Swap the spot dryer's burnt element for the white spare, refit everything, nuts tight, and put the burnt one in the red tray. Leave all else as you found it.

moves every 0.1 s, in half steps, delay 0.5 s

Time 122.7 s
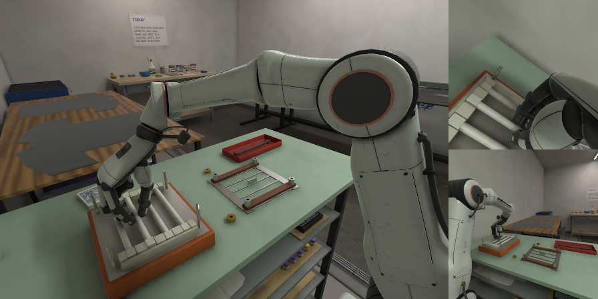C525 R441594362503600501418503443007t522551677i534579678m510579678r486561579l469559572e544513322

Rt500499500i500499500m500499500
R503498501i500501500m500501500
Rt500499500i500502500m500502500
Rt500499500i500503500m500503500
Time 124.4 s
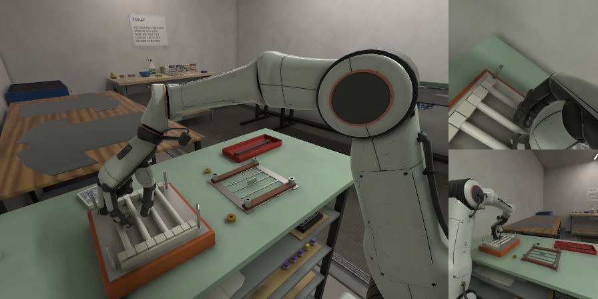C525 R441595362502600501418503443020t521545677i533587678m508586677r486558591l469556581e544513322

R506446504500502500500m501504500l501499501
R517446514500510500500m500496499
R535456535500520500500m500494499
R550474555501528502500
R558494564500536500500
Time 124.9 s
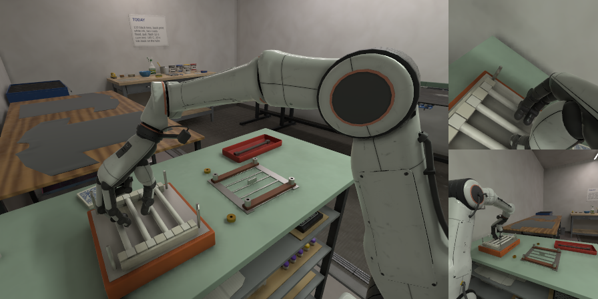C525 R441592362503600501418503443032t521541677i533592678m509596678r486557594l469556584e545513322

R559506566500538500500
R560508568500538500500
R562508567502538499500
R562510567502536499500
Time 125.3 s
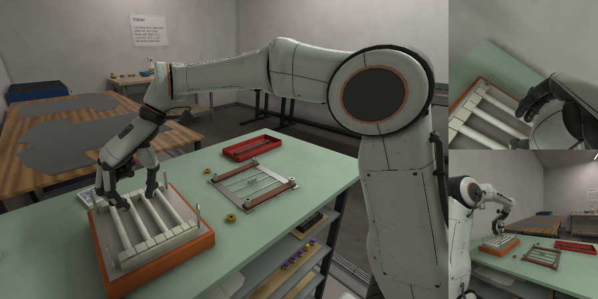C525 R445582367502600501413502452039t521537677i534596678m509597678r486557594l470555585e550511320

R560510568502536499500
R561510570502538499500
R559510566502538499500
R560510568504538498500
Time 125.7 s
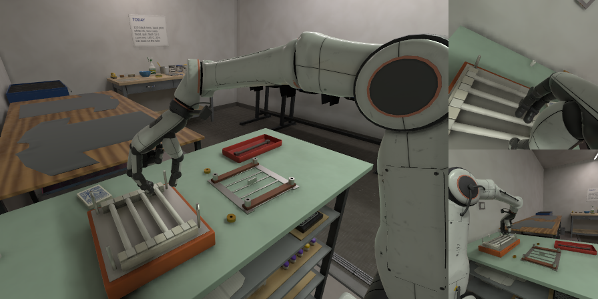C525 R458583382502600499402502478039t521536677i534596678m509597678r486557594l470555585e557509318

R560510568503536497500
R560508568501538497500
R560510568502538499500
R559510566504536498500
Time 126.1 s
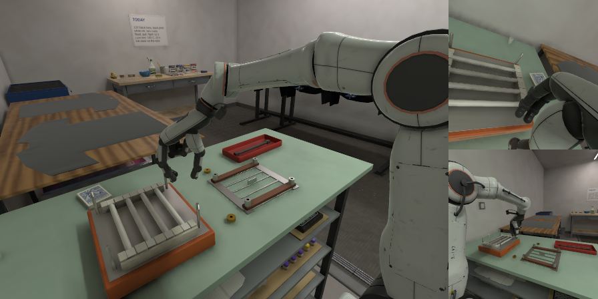C525 R470585397501600498400502507039t521536677i534596678m509597678r486557594l470555585e561508316

R559510566504536498500
R560510568502538499500
R561510570502538499500
R560510568502538499500
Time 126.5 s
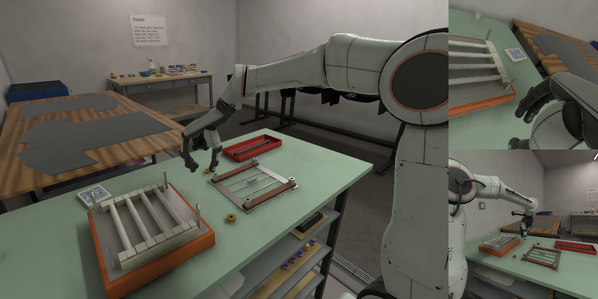C525 R483587412502600497406502535039t521536677i534596678m509597678r486557594l470555585e562508317

R554518564503536497500
R550534559503532497500
R538544542504524498500
R522550521502514499500
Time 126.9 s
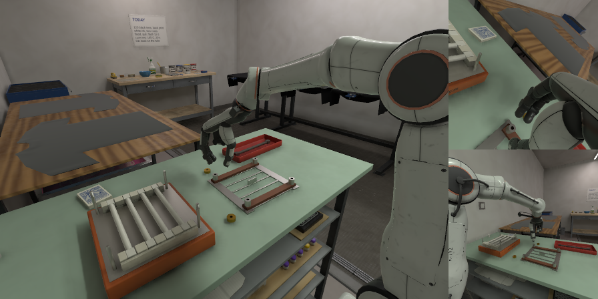C525 R495590428501600497420502560039t521536677i534596678m509597678r486557594l470555585e563509320

R507538506
R500518500
R499504498
hold
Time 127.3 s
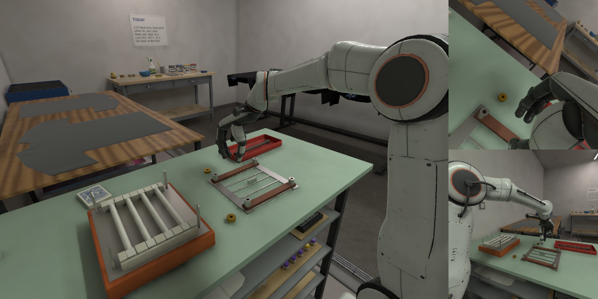C525 R505594440501600497436503577039t521536677i534596678m509597678r486557594l470555585e563510324

hold
hold
hold
hold
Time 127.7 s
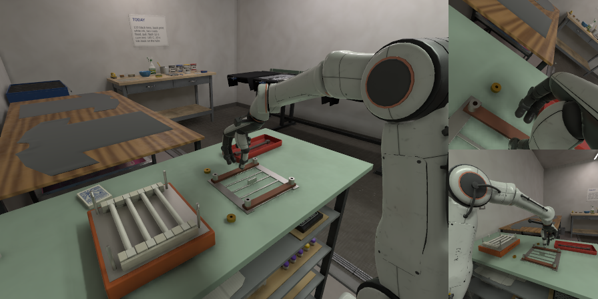C525 R508602443500600497441503581039t521536677i534596678m509597678r486557594l470555585e562510326

R499496498
hold
R501498497
hold
R502502499
R503516497
R505532496500498500500
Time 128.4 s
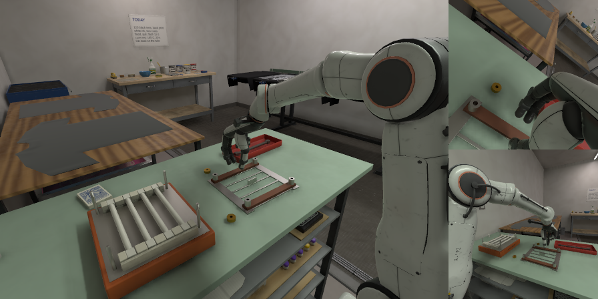C525 R508602443501600497441503580039t521536677i534596678m509597678r486557594l470555585e562510326

R503540497
R502534499
R502520499
hold
hold
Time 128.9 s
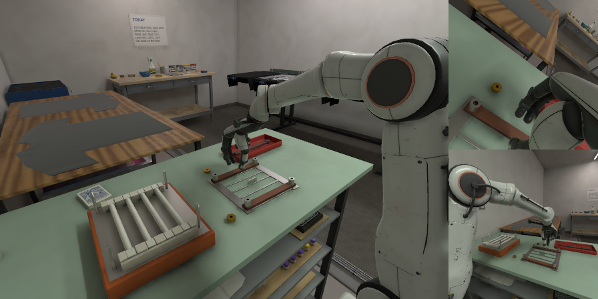C525 R508604443501600497440503580039t521536677i534596678m509597678r486557594l470555585e562511327

Rt500505500i500496500m500495500
hold
Ri500496500
Rt500504500i500495500m500495500
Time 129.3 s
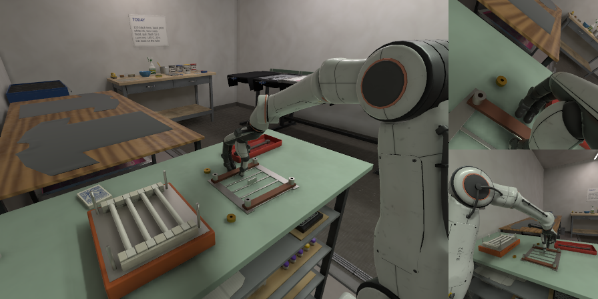C525 R508610443501600497440502580038t521536677i533595678m509596678r486557594l470555585e562511328

Rt500504500i500495500m500495500
Rt500504500i500495500m500495500
Rt500504500i500494500m500495500
Rt500499500i500494500m499500500
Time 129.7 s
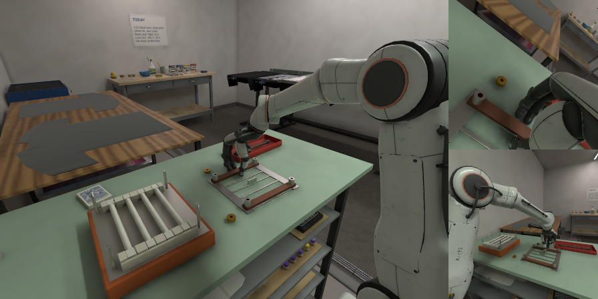C525 R508610443500600498440502580031t521541677i534594678m509592678r486557594l470555585e562511328

Ri500493500
R502506495t500502499i500498499m500498499
Rt500510498i499495498m500495498r500501498l500500499
Rt500509498i499496498m500495499r500501496l500501497
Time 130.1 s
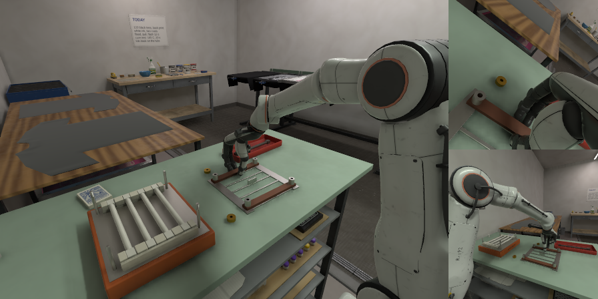C525 R508610443500600498440502580023t522544677i534590678m509587678r486557594l470555585e562511328

R502498495i499495499r500500496l501500496
R503486497t501508498i499494498m500495498r500500496l501501496
R501472497t501509498m500494498r500500496l500501497
R501464497t501510497i499494498l500501497
R501462497t501511497m500494498r500501497l500501497
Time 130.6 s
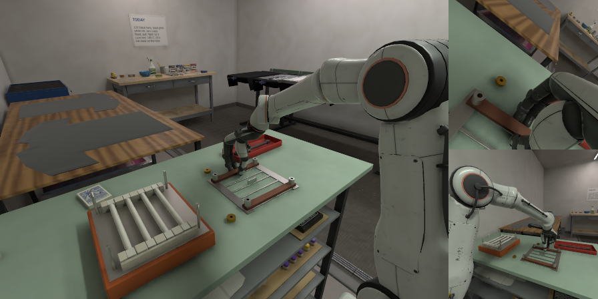C525 R508610443500600498440502580021t521545676i534587678m509587678r486557593l470555584e562511328

R502462499t501513497r500501497
R502464499i499494498m500493497l500501498
R502466499t501514496i499493498r499501497l500501498
R502474499t501515496m499492497
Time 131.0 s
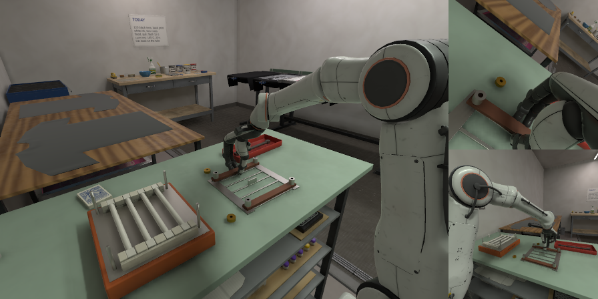C525 R508607443501600497440503580020t521545677i534586678m509586678r486557589l470557580e562511327

R502486499t501516495r499501498l500500498
Rt502517495i498492497m499491496r500502498
hold
Rt502518494i498491497m500490495r500502498l501501498
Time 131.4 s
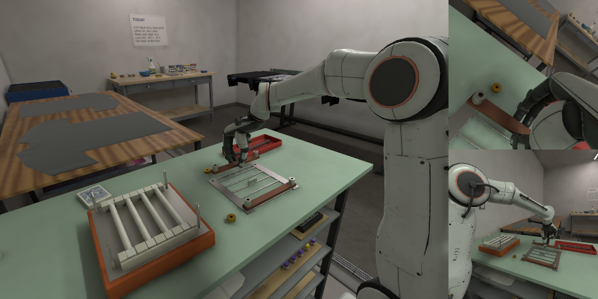C525 R508600443501600497440503580019t521545677i534586678m509586678r486558585l469558577e563510325

R498484496
R498464494
R486442487
R467428473
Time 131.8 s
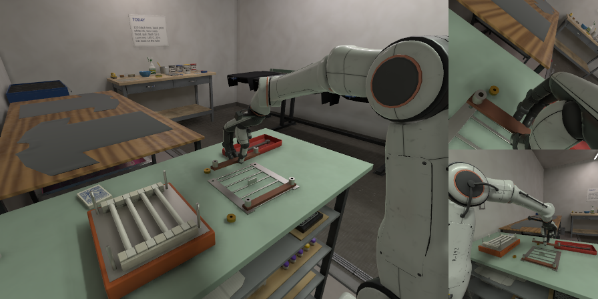C525 R508597443501600497440503580019t522546676i534586678m509586678r486559582l469558574e563510325

R442434457
R427456447500500500500
R418474442t501518495r500500499
R415480439501500502500
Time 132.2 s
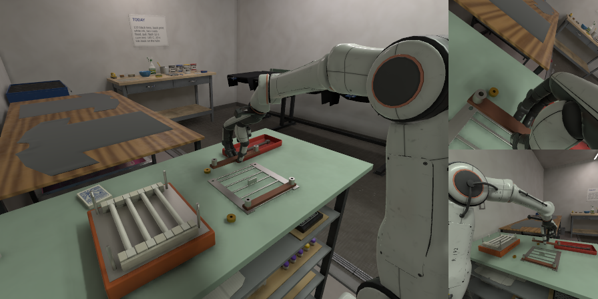C525 R508592442501600497440503580019t522546676i534586678m509585677r486561581l469559573e563509323

R415482439
R414482437
R415482439
R414482437
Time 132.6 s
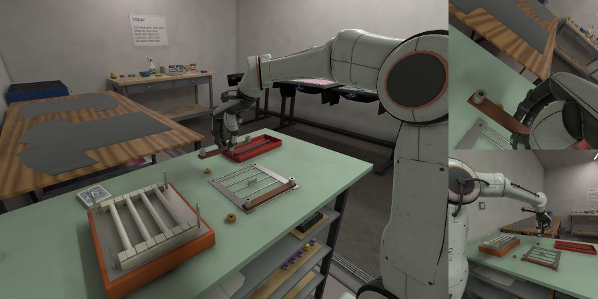C525 R495581433501600498440502580019t522546676i534586678m509585677r486561580l469559573e563508317

R414484437
R415484439499500503500
R415482439
R415482439
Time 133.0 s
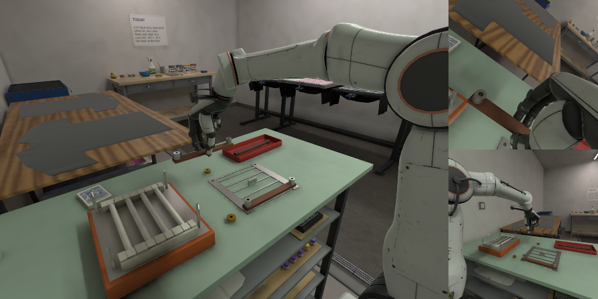C525 R478577421501600498440502580019t522546676i534586678m509585677r486561580l469559572e562508314

R415482441
R415482441
R423494444t501519494i499492498
R436516453
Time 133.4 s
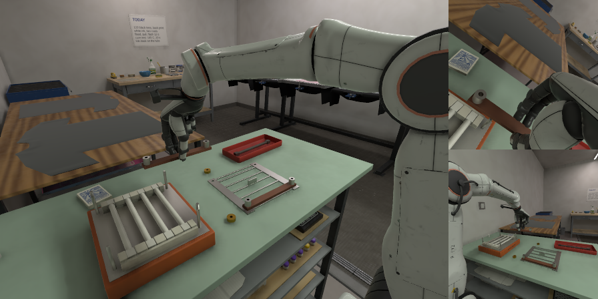C525 R459574407500600498441501580019t522546676i534586678m509585677r486561580l469559572e558508313

R458532468
R483538486
R498530496
hold
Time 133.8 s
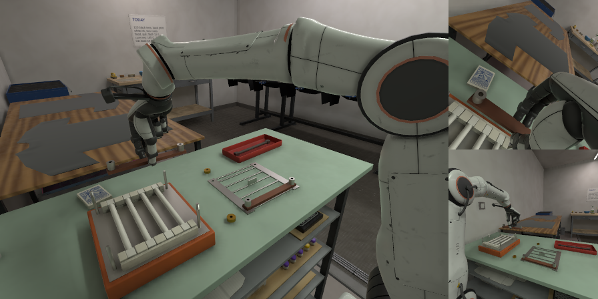C525 R438570392500600498441501580019t522546676i534586678m509585677r486561580l469559572e549510315

hold
R504496500501500502500
hold
hold
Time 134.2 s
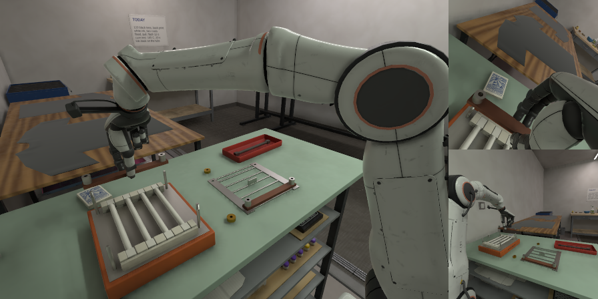C525 R430578386500600498441502580019t522546676i534586678m509585677r486561580l469559572e546511315

R502498499503500501500
R502498499505502502500
hold
hold
